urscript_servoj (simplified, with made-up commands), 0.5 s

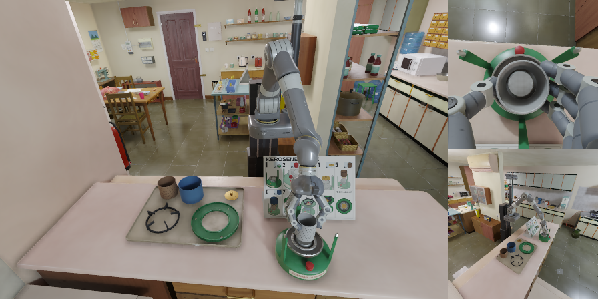R joints 3 36 13 105 135 -20 -30, 724 50 1113, 47 -6 -88, -9 -100 2, 62, tips 0 -45 176, 30 31 178, 0 41 178, -30 31 178. Torso joints 955. Base. Camera 1284 -190 1761, -86 -6 -51, -3 100 -7
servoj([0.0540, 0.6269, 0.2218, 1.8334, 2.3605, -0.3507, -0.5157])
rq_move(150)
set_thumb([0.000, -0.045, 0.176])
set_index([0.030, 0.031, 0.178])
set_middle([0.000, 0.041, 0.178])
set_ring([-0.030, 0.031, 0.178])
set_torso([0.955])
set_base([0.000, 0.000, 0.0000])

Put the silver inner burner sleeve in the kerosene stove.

servoj([-0.0158, 0.6740, 0.1352, 1.8367, 2.2762, -0.2727, -0.4448])
rq_move(175)
set_thumb([0.000, -0.031, 0.173])
set_index([0.030, 0.023, 0.176])
set_middle([0.000, 0.033, 0.177])
set_ring([-0.030, 0.023, 0.176])
set_base([0.000, 0.000, 0.0002])
